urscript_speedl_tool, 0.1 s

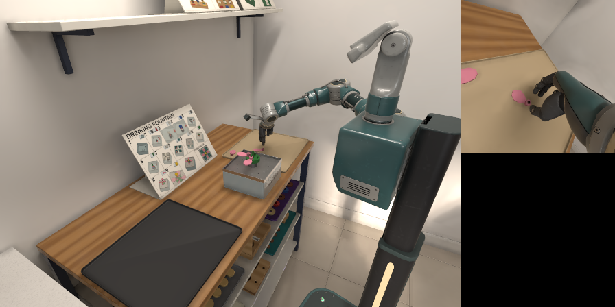R 149 622 1258, 0 100 0, 2 0 100, 26, tips 15 26 125, 24 67 126, 6 68 125, -10 40 66, -21 39 60. Base. Camera 1565, -2 48 88, 100 3 0

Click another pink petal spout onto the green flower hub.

speedl(in_tool([0.001, -0.001, 0.005, 0.00, 0.00, 0.00]), a=5)
rq_move(186)
set_thumb([0.000, 0.000, 0.000])
set_index([0.000, 0.000, 0.000])
set_middle([0.000, 0.000, 0.000])
set_ring([0.000, 0.000, 0.000])
set_little([0.000, 0.000, 0.000])
set_base([0.000, 0.000, 0.00])
